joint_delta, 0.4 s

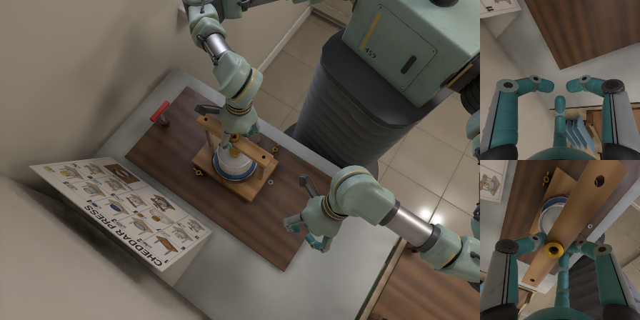R joints 83 31 -75 109 -140 126 16, 480 -121 210, 7 1 -100, -96 -28 -7, 29, tips 0 -32 147, 10 14 141, -10 14 141. L joints 89 43 -87 118 -140 104 -120, 510 179 201, 32 -3 -95, -90 -32 -29, 22, tips 0 19 132, 16 -9 132, -16 -9 132. Torso joints 434. Base. Camera 705 174 1031, -22 -27 -94, -78 63 0

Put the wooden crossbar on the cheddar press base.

R484500505502485501499485t500522491i494486494m505487495 L502500500500501501499501t500500500i500500500m500500500 T499 B500500500
